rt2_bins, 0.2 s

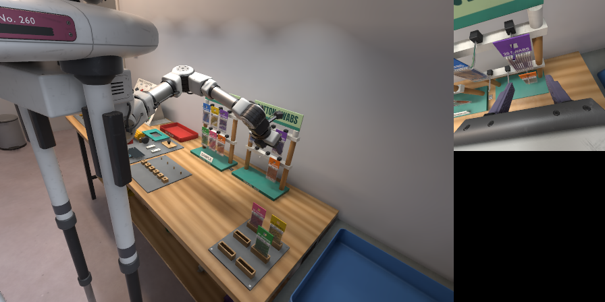R 653 -394 1029, 67 -23 -71, -32 -95 0, 65. Base. Camera -168 -572 1404, 81 37 -45, 46 -88 10

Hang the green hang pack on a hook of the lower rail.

0 91 124 118 128 128 128 105 128 128 128
